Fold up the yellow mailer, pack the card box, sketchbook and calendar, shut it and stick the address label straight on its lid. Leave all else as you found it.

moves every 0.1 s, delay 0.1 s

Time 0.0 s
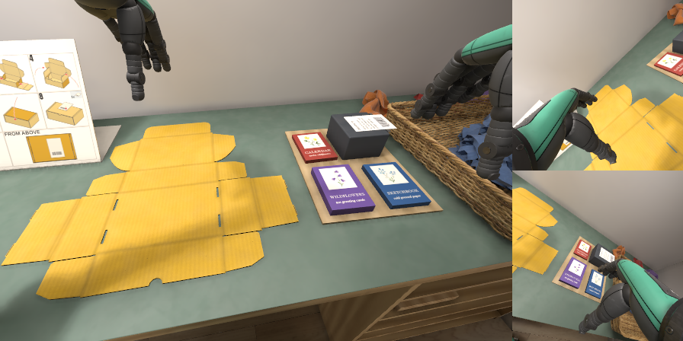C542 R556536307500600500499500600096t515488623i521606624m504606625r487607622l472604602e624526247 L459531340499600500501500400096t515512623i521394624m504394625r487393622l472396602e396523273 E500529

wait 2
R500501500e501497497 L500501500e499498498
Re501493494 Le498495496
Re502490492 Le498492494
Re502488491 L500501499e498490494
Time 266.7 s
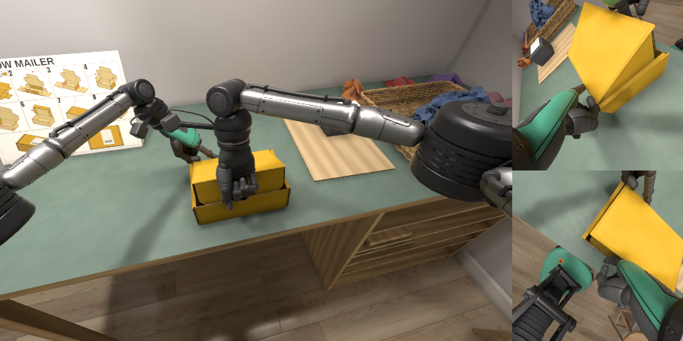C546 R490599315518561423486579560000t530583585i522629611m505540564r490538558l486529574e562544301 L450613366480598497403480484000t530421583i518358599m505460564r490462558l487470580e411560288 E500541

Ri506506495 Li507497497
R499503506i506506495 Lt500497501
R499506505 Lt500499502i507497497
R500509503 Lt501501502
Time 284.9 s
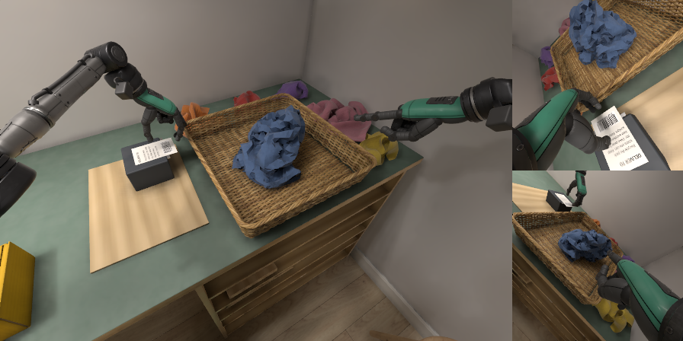C547 R576582346494600506429491570000t530583585i527646594m505541565r490538558l486529574e626537248 L435598378479597489414476454056t515488625i523418625m506418625r490460566l478461559e415551292 E500541

L499517500
L496511497
L492502495
L492495496501500499500
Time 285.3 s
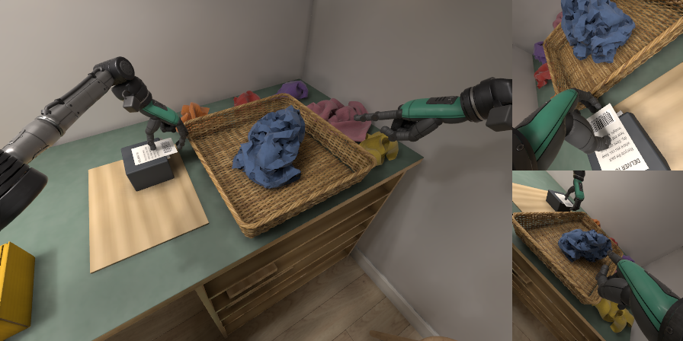C547 R576582346494600506429491570000t530583585i527646594m505541565r490538558l486529574e626537248 L435606377477597488415474455056t515488625i523418625m506418625r490460566l478461559e417553292 E500541

L493492496501500498500
L495490497501500496500
L495490497502500495500
L494491496503500494500e484500491
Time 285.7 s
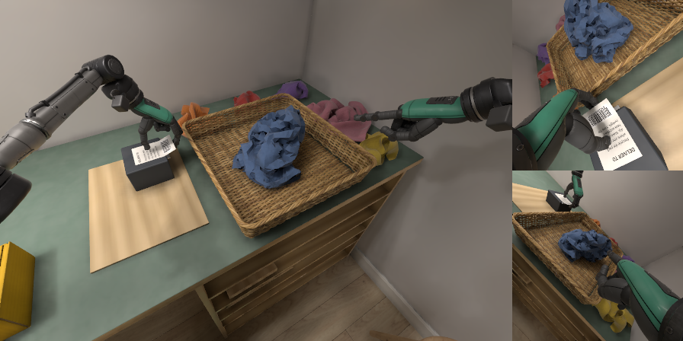C547 R576582346494600506429491570000t530583585i527646594m505541565r490538558l486529574e626537248 L432603376480597489414478454056t515488625i523418625m506418625r490460566l478461559e412554290 E500541

L491493495503499493500
L489494494504500493500
L490495494504500493500
L494497497502500495500
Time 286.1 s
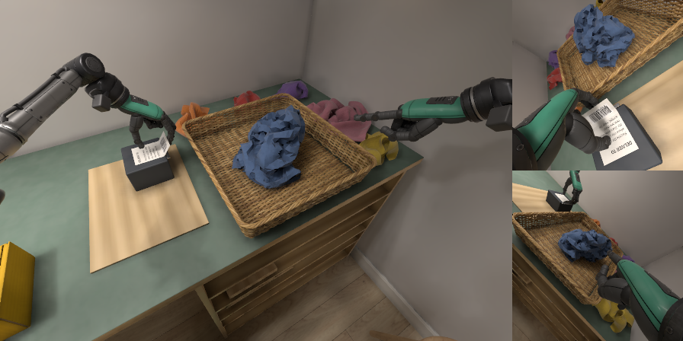C547 R576582346494600506429491570000t530583585i527646594m505541565r490538558l486529574e626537248 L429601375489599494413487453056t515488625i523418625m506418625r490460566l478461559e405554285 E500541

hold
hold
L500499500
hold
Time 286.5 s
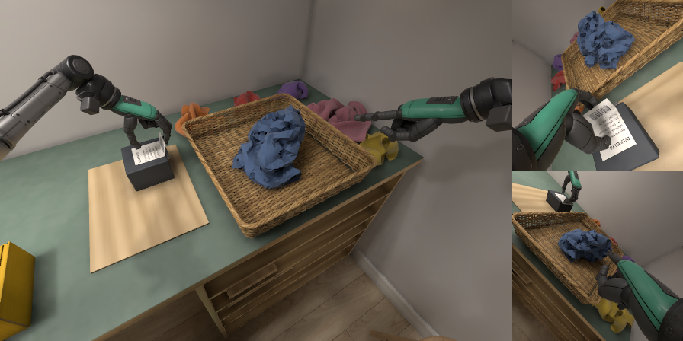C547 R576582346494600506429491570000t530583585i527646594m505541565r490538558l486529574e626537248 L427600374494600497412493453056t515488625i523418625m506418625r490460566l478461559e403555284 E500541

hold
L500499499
L500499500
hold
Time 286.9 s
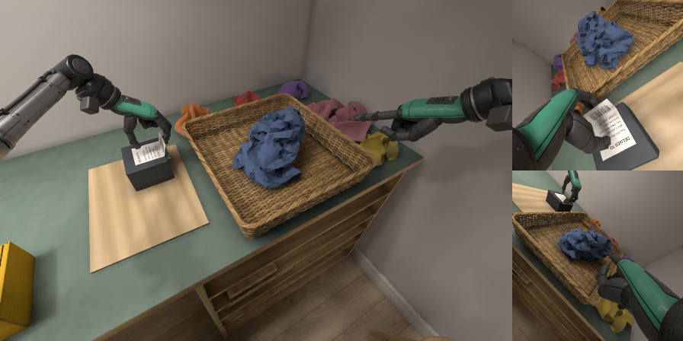C547 R576582346494600506429491570000t530583585i527646594m505541565r490538558l486529574e626537248 L427599374494600496412493453056t515488625i523418625m506418625r490460566l478461559e403555284 E500541

hold
hold
L501500500t500494500i500505500m500505500
L502500500501500499500
L502500501i500505500m500505500
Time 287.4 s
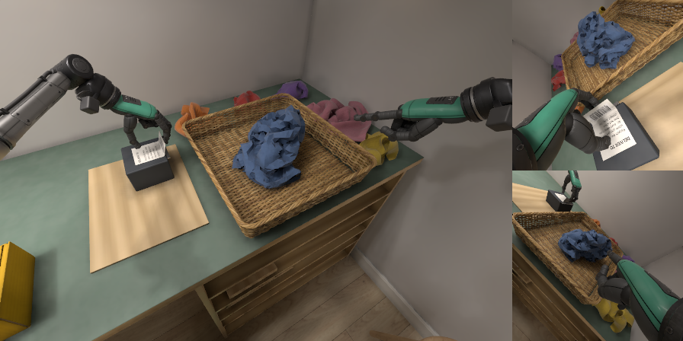C547 R576582346494600506429491570000t530583585i527646594m505541565r490538558l486529574e626537248 L427599374494600496412493453054t515488625i523418625m506419625r490460566l478461559e403555284 E500541

L502500501t500496500i500505500m500505500
L502500501500500499500t500496500i500505500m500505500
L502500501t500496500i500505500m500505500
L502500501501500499500t500496500i500505500m500505500
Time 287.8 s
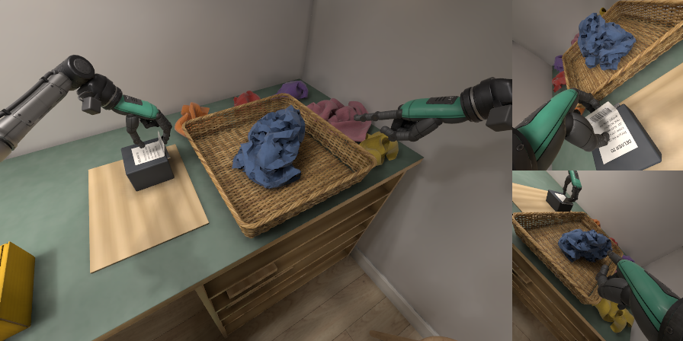C547 R576582346494600506429491570000t530583585i527646594m505541565r490538558l486529574e626537248 L428599374495600497412494453042t515482625i523425626m506425625r490460566l478461559e404555284 E500541

L503500501t500496500i500505500m500505500
L502501501t500496500i500505500m500505500
L502501501500500499500t500495500i500505500m500505500
L502500501t500495500i500505500m500505500
